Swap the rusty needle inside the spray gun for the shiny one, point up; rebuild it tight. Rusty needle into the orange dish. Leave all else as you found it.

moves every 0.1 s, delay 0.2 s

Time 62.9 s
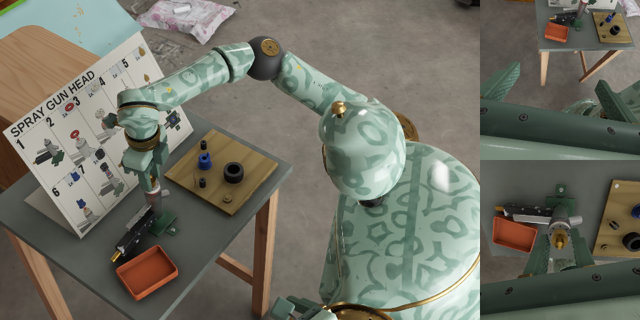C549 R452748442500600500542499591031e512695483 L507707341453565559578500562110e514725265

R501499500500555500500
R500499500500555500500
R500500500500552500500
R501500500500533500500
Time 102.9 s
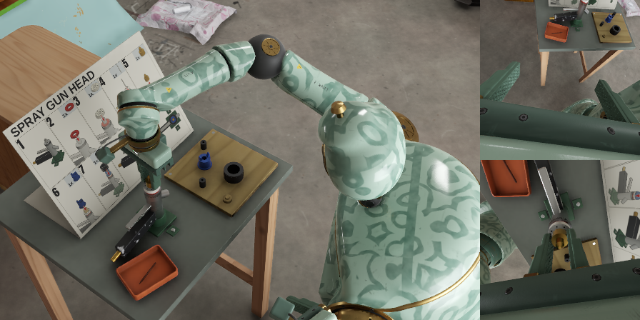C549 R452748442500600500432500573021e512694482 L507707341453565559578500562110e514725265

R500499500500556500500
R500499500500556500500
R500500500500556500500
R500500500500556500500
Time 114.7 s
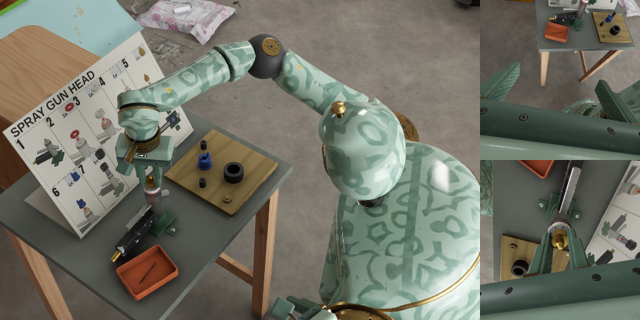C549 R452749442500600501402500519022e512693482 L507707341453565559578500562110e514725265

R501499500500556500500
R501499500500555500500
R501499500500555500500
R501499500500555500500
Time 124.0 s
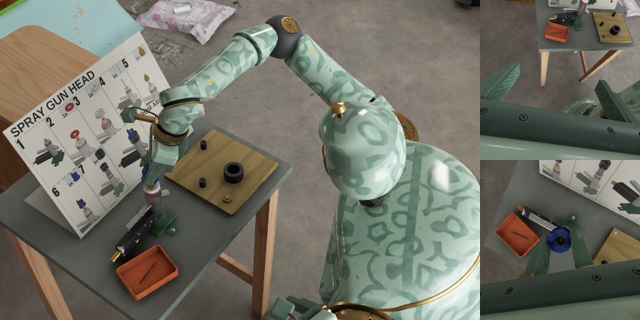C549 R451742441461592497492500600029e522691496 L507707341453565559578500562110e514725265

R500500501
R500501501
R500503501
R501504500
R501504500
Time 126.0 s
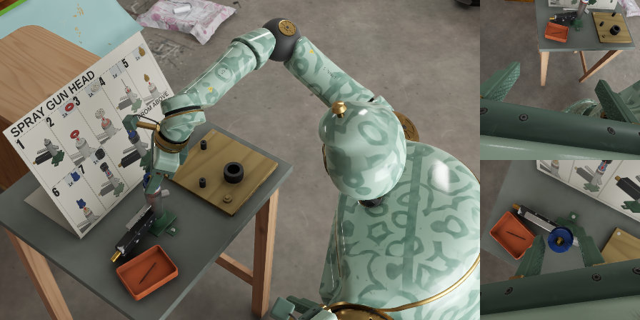C549 R451747442461592497492500600046e521694497 L507707341453565559578500562110e514725265

R501489500
R501480500
R502477500501497500500
R504478502502495499500
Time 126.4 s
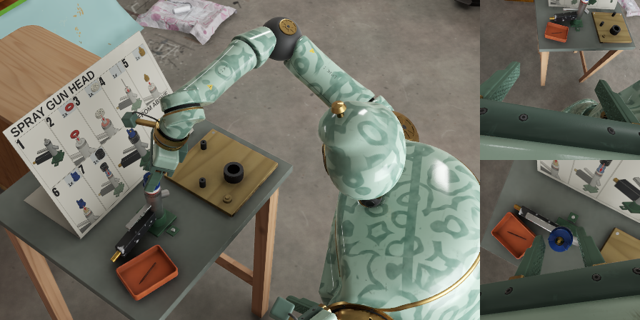C549 R451744442461592497492500600046e521693497 L507707341453565559578500562110e514725265

R511484508502491497500
R520490514503488496522
R528496519503486496500
R533499522503485495500
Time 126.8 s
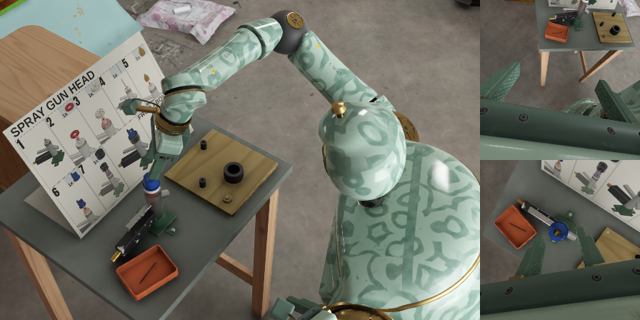C549 R454736444464593496481498598046e524689497 L507707341453565559578500562110e514725265

R535503524504484494500
R535507524504484494500
R534510523504484495500
R534513523504484494500e526504519
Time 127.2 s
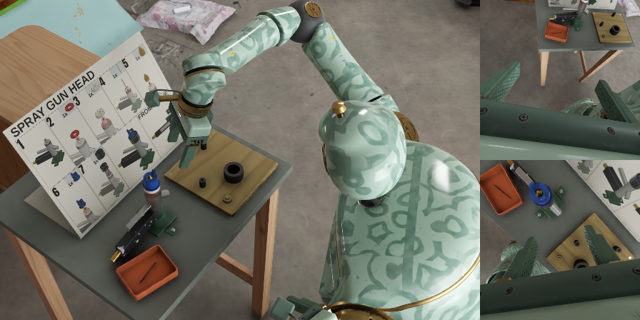C549 R468737454472596493459494591068e534689507 L507707341453565559578500562110e514725265

R533516523504483494500
R531519522504483494500
R529522520504484494500
R527525518504484494500
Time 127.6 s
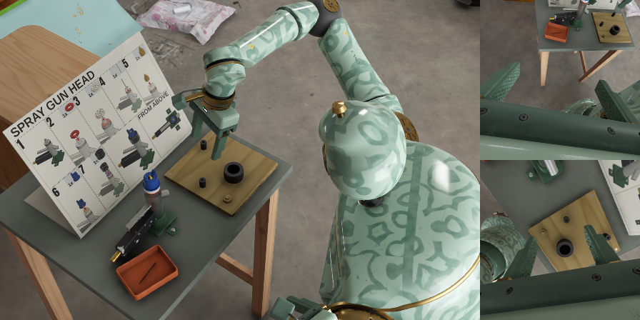C549 R482743464481598493437494578068e545692516 L507707341453565559578500562110e514725265

R524530516504484494500
R520534514504484495500
R514537510504485495500
R509537506504486495500
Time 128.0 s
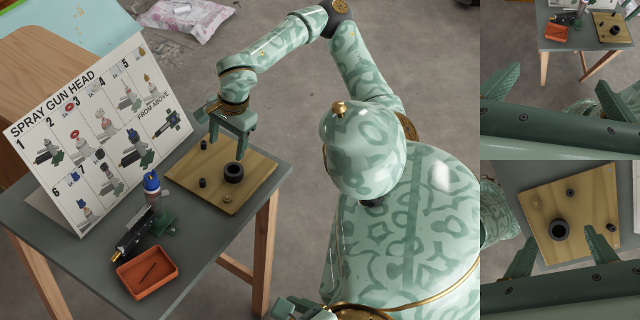C549 R493755472491599495420496560068e552697522 L507707341453565559578500562110e514725265

R504530502504486495500
R501520500503484496500
R500510500502470498500e493497496
R501503500501454500500e500493498
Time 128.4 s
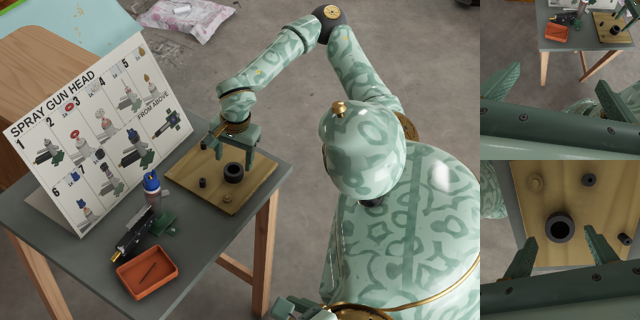C549 R496769474499600500408499540068e550702523 L507707341453565559578500562110e514725265

R501499500500446500500
R500498500500448500500
R500499500500468500500
R500500500500488500500
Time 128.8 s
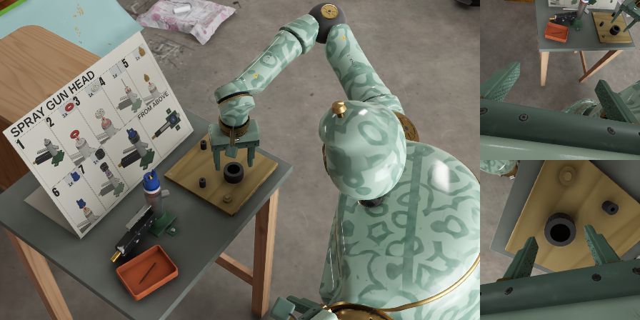C549 R497771474500600501404500473068e549701522 L507707341453565559578500562110e514725265

hold
hold
R501507500
R501515500
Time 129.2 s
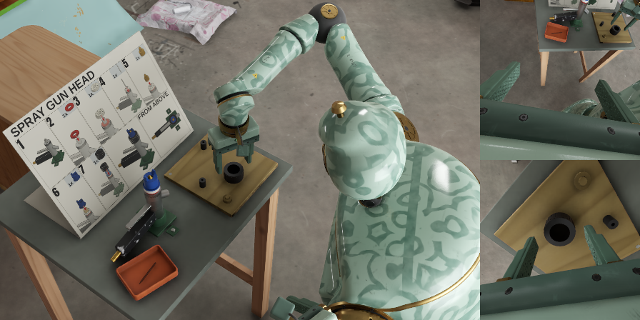C549 R496771474500600501411500455068e549700522 L507707341453565559578500562110e514725265

R500517500
R500515500
R500511500
R501507500
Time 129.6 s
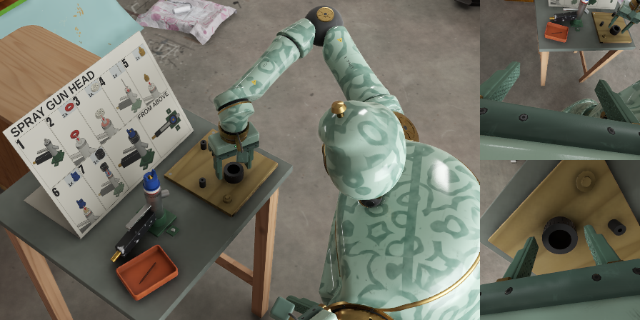C549 R496777474500600501411500455068e548703522 L507707341453565559578500562110e514725265

hold
hold
R500500500500500500466
hold
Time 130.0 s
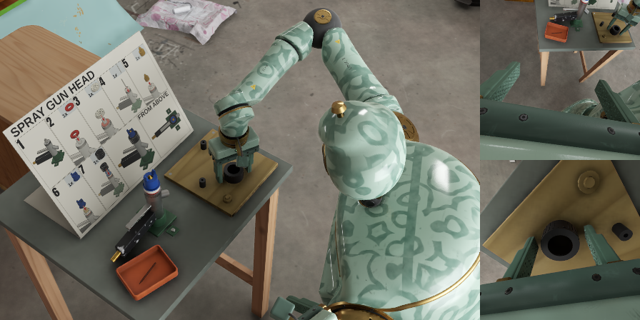C549 R497780474500600501411500455068e547705522 L507707341453565559578500562110e514725265

hold
hold
hold
hold
hold
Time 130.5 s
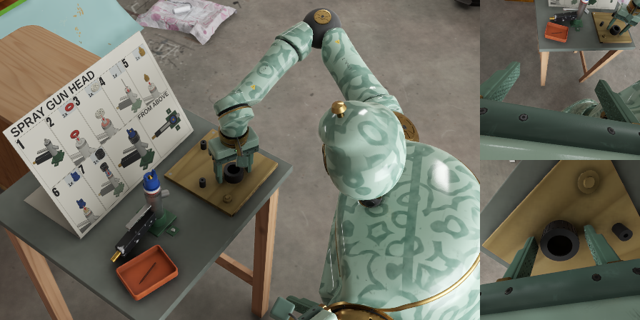C549 R496780474500600501411500455054e547705522 L507707341453565559578500562110e514725265

hold
R501497500
R501488499500499500500
R500477499500498500500
R497464497500495500500
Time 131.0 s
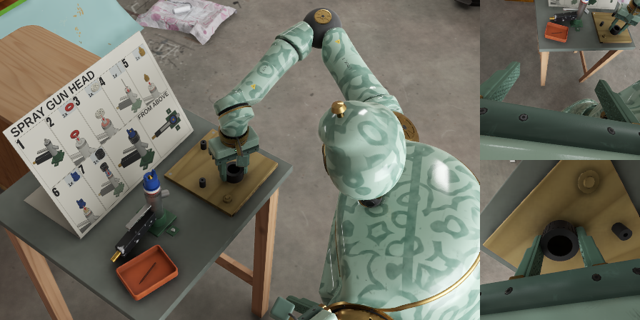C549 R497779474500600501411500455046e547704522 L507707341453565559578500562110e514725265

R493455495500492500500e501476491
R487452491500491499500e494473486
R482453486500491499500e488474482
R476458482500490500500
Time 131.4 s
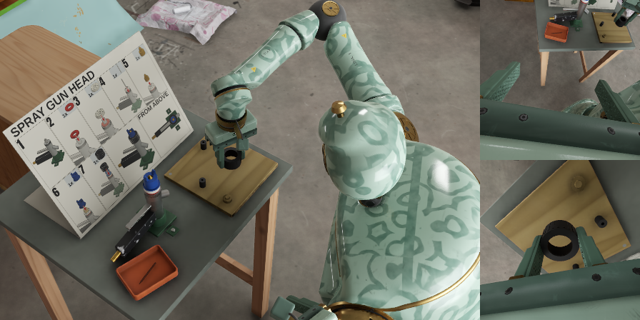C549 R494763473500600500415500447046e548698520 L507707341453565559578500562110e514725265

R471462479500489500500
R468467476500489500500
R465472474500490501500
R462477473500490501500
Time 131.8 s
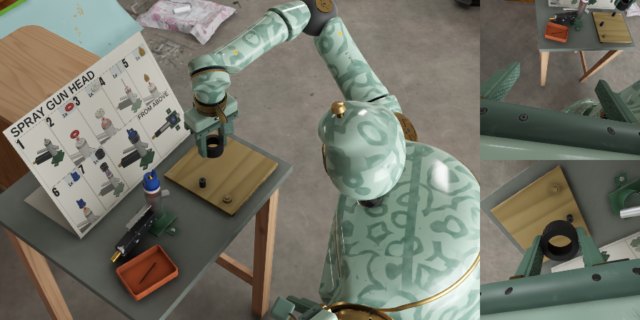C549 R483745464501600501424501435046e541687511 L507707341453565559578500562110e515725265

R460482472500490500500
R459488471500490501500
R460493472500490501500
R466500476500491501500
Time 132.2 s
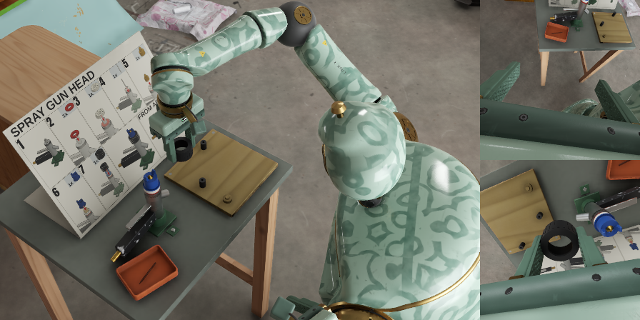C549 R466736452501600501435501424046e527682495 L507707341453565559578500562110e515725265

R474505482500492501500
R485512490500493501500
R494516497500495501500
R499517500
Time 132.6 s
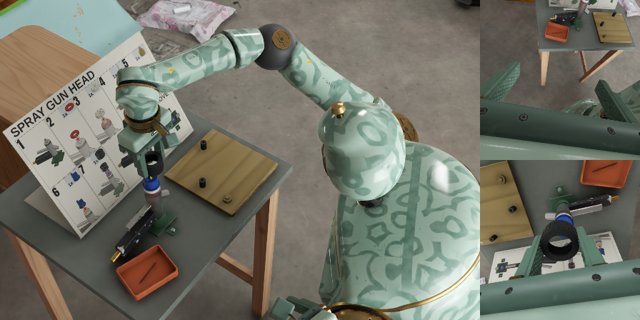C549 R453736442501600501446501416046e516684479 L507707341453565559578500562110e515725265

R500517501
R500514500
R501510500
R501505500
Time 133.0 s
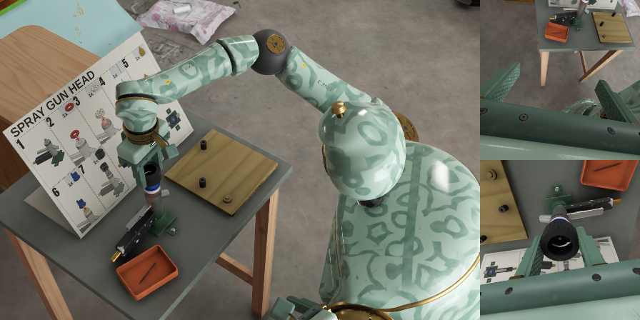C549 R452744442500600501449501414046e514688479 L507707341453565559578500562110e515725265

hold
hold
R501502501500493500500
R501504501500486500500
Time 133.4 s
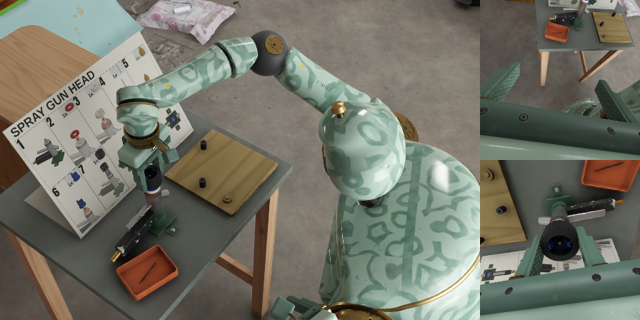C549 R452746441500600501449501414046e514689480 L507707341453565559578500562110e515725265

R500504501500483500500
R500504500500484500500
R500504500500490500500
R501504500
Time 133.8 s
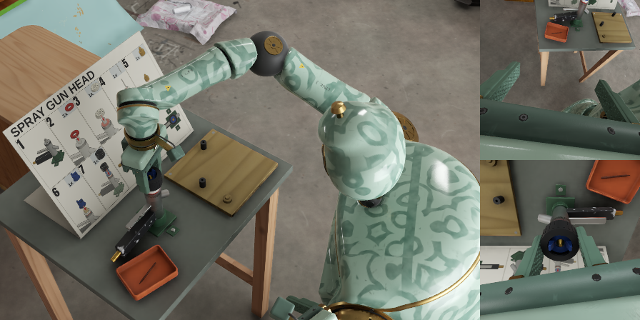C549 R452747442500600501467501406046e513690480 L507707341453565559578500562110e514725265

R501505500
R501505500
R500505500
R500504500
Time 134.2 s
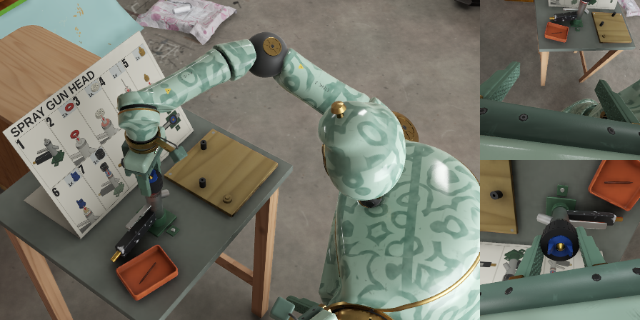C549 R452750442500600501472501404046e513691481 L507707341453565559578500562110e514725265

R501502500
hold
hold
hold
